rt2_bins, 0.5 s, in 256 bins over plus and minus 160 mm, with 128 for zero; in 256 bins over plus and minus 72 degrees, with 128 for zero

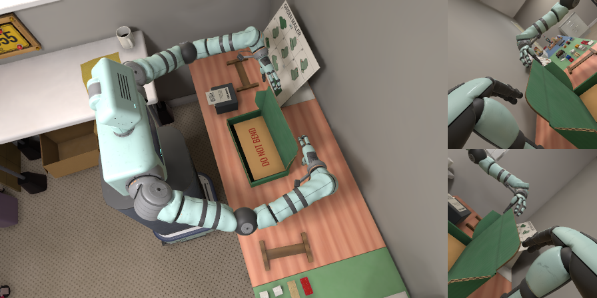R 594 -160 1116, 6 46 -88, 14 87 47, 81, tips 13 -11 103, 18 89 104, 4 90 105. L 581 167 1117, 10 -46 -88, -22 86 -47, 81, tips 13 11 103, 18 -88 104, 3 -89 105. Base. Camera 237 -520 2202, 6 39 -92, 96 -28 -5

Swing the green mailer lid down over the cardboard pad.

0 103 131 83 129 127 130 0 128 128 128 128 128 128 128 128 128 104 123 83 128 127 125 0 128 128 128 128 128 128 128 128 128 128 128 128
